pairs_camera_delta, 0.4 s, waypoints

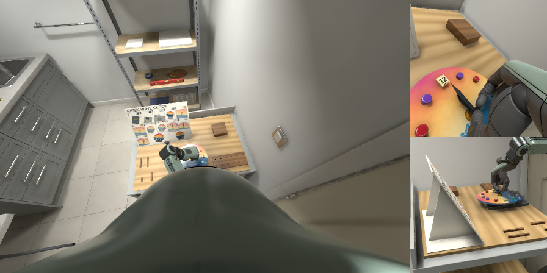R -93 146 964, 0 53 85, 90 -36 23, 0, tips 22 40 129, 25 67 132, 8 52 80, -13 50 71. Base. Camera 971, 0 -53 -85

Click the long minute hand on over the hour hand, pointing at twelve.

position x=+0 y=+4 z=+7 rotation rx=+0.0 ry=-0.5 rz=-0.8 grip=-1 thumb thumb_x=+1 thumb_y=+7 thumb_z=-4 index index_x=+1 index_y=-7 index_z=-4 middle middle_x=+0 middle_y=+1 middle_z=-4 ring ring_x=+0 ring_y=+1 ring_z=-3 | base forward=+0 left=+0 turn_left=+0.0
